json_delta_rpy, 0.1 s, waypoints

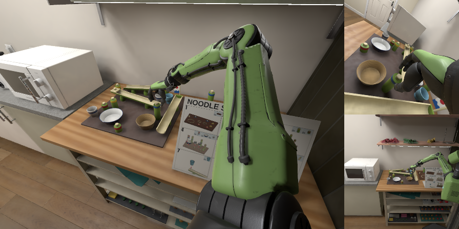R 579 -487 129, 15 3 -99, 98 14 15, 48, tips 15 15 124, 24 77 125, 6 78 125, -10 40 66. Base. Head -49 39. Camera 106 -65 552, 51 -58 -63, -75 -66 0

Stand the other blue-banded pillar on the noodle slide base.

{"arm": {"position": {"x": 0.0, "y": 0.8, "z": -22.2}, "rotation": {"roll": -0.2, "pitch": -0.3, "yaw": -5.4}, "thumb": {"thumb_x": 0.1, "thumb_y": -0.3, "thumb_z": 0.0}, "index": {"index_x": 0.0, "index_y": 0.9, "index_z": 0.0}, "ring": {"ring_x": 0.0, "ring_y": 0.3, "ring_z": -0.7}}, "head": {"pan": 0.5, "tilt": 0.0}}
